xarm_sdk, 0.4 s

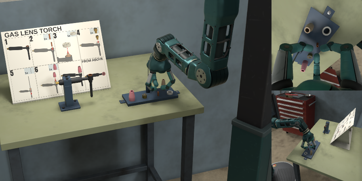R 427 -102 903, 4 1 -100, -88 48 -3, 22, tips 0 -20 136, 16 9 137, -16 9 137. Base. Camera -682 1144 1771, 62 -63 -46, -72 -70 -2
arm.set_servo_cartesian([426.7, -102.2, 903.4, -178.1, 1.5, -118.8])
arm.set_gripper_position(125)
arm.move_thumb(0.0, -19.6, 136.4)
arm.move_index(16.4, 9.5, 136.6)
arm.move_middle(-16.4, 9.5, 136.6)
base.move(0.0, 0.0, 0.0)

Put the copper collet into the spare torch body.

arm.set_servo_cartesian([426.7, -102.3, 883.3, -178.1, 1.5, -118.8])
arm.set_gripper_position(75)
arm.move_thumb(0.0, -14.9, 134.6)
arm.move_index(10.9, 6.6, 133.7)
arm.move_middle(-10.9, 6.6, 133.7)
base.move(-0.1, 0.0, 0.0)
